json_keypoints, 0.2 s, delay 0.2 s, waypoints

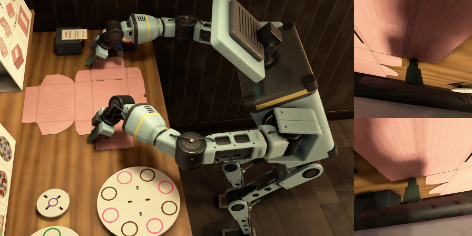R 814 -304 917, 59 8 -80, -14 99 -1, 0. L 753 131 918, 58 8 -81, -14 99 0, 0. Base. Camera 533 1065 2092, -7 -66 -74, -100 3 7
{"right": {"points": [743.3, -313.4, 1013.7, 815.3, -313.6, 917.2, 812.4, -293.8, 917.0]}, "left": {"points": [682.8, 121.1, 1014.7, 751.4, 140.6, 917.7, 754.2, 120.8, 917.8]}, "base": [0.0, 0.0, 0.000]}

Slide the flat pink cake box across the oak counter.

{"right": {"points": [743.0, -313.5, 1007.8, 815.5, -313.5, 911.7, 812.4, -293.3, 911.5]}, "left": {"points": [681.8, 120.9, 1007.7, 751.7, 140.0, 911.5, 754.5, 120.2, 911.7]}, "base": [0.6, -0.2, 0.000]}
